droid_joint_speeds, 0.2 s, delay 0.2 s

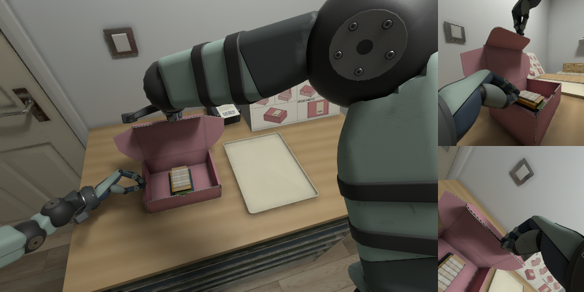R joints 145 -5 42 94 41 -6 8, 569 -3 267, 15 0 -99, 99 0 15, 0, tips 12 32 105, 18 39 104, 4 36 103, -11 39 102. L joints 85 55 49 94 -33 -26 -51, 495 117 97, -11 -86 -50, -82 36 -44, 0, tips 12 -38 103, 18 -44 106, 3 -41 105, -10 -41 101. Torso joints 767. Base. Head -14 49. Camera 125 -18 638, 64 -16 -75, -25 -97 0

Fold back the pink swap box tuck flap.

[-0.03, -0.17, -0.02, 0.45, 0.14, 0.75, 0.47, 1.00, 0.000, 0.000, 0.000, 0.000, 0.000, 0.000, 0.000, 0.000, 0.000, 0.000, 0.000, 0.000, 0.00, 0.00, 0.00, 0.00, 0.00, 0.00, 0.00, 1.00, 0.000, 0.000, 0.000, 0.000, 0.000, 0.000, 0.000, 0.000, 0.000, 0.000, 0.000, 0.000, 0.001, 0.000, 0.000, 0.00, 0.00, 0.00]
